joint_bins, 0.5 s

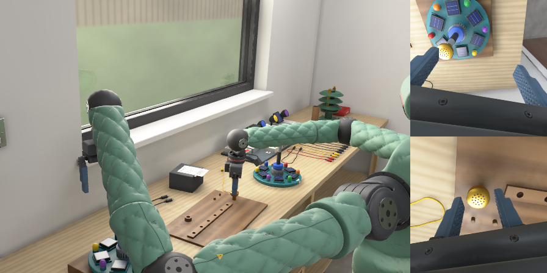R joints 86 20 -89 98 86 -90 31, 743 89 55, 0 0 -100, -72 69 0, 46. L joints -19 87 46 105 94 -116 14, 545 715 309, 0 0 -100, 0 100 0, 110. Torso joints 555. Base. Camera -464 1154 804, 76 -57 -31, -59 -81 4

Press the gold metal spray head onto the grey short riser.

127 128 125 127 127 131 128 106 128 127 128 128 127 128 128 255 130 128 128 128
